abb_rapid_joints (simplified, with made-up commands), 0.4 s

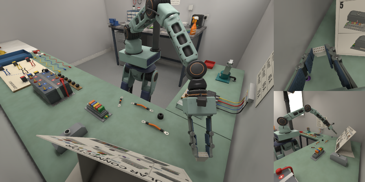R joints -62 57 -2 70 123 -19 75, 489 663 970, 57 43 -70, 59 -81 -1, 34. Torso joints 407. Base. Camera 779 624 1406, -60 -50 -62, -61 79 -4
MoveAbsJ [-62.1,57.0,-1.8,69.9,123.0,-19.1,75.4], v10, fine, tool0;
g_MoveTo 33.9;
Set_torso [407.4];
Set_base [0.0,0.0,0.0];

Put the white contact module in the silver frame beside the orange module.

MoveAbsJ [-71.3,47.3,-29.1,97.4,119.4,14.1,78.2], v300, fine, tool0;
g_MoveTo 23.0;
Set_base [-0.1,0.1,0.0];
